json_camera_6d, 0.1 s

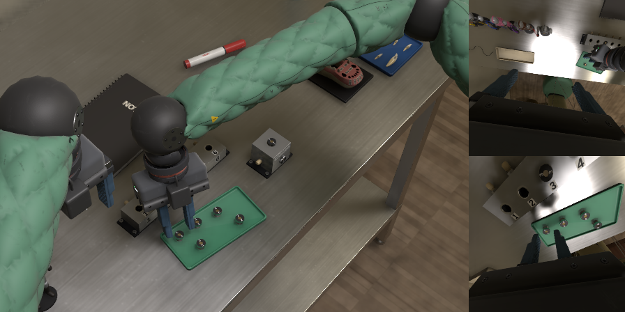R -92 114 1289, 8 77 64, 90 -34 29, 28. L -208 85 976, -3 60 80, 72 -54 44, 110. Camera 1147, 4 -60 -80
{"right": {"position": [-0.092, 0.114, 1.289], "rotation": [-0.433, -0.549, 0.715, 0.898, -0.335, 0.286], "gripper": 0.028}, "left": {"position": [-0.208, 0.085, 0.976], "rotation": [-0.697, -0.588, 0.409, 0.716, -0.545, 0.437], "gripper": 0.110}}

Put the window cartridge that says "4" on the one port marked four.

{"right": {"position": [-0.093, 0.119, 1.296], "rotation": [-0.433, -0.549, 0.715, 0.898, -0.335, 0.286], "gripper": 0.028}, "left": {"position": [-0.209, 0.085, 0.976], "rotation": [-0.697, -0.588, 0.410, 0.716, -0.544, 0.436], "gripper": 0.110}}
